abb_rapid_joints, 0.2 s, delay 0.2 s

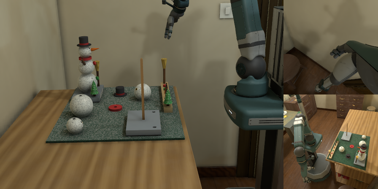R joints 59 8 98 46 34, 359 -435 182, 25 23 -94, 7 -97 -22, 93, tips 15 -7 124, 21 101 125, 4 101 125. Torso joints 487. Base. Camera 467 1360 517, 2 -94 -34, -100 -1 -3
MoveAbsJ [58.9,8.1,97.8,46.3,33.7], vmax, fine, tool0;
g_MoveTo 92.6;
Set_thumb [15.1,-6.9,124.1];
Set_index [21.1,100.5,125.3];
Set_middle [4.1,100.9,125.3];
Set_torso [486.8];
Set_base [0.0,0.0,0.0];

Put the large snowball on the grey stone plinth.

MoveAbsJ [46.8,3.0,104.2,52.0,58.2], vmax, fine, tool0;
g_MoveTo 93.0;
Set_thumb [15.0,-7.0,124.1];
Set_index [21.2,100.6,125.3];
Set_middle [4.0,101.3,125.3];
Set_base [-0.1,0.0,0.0];
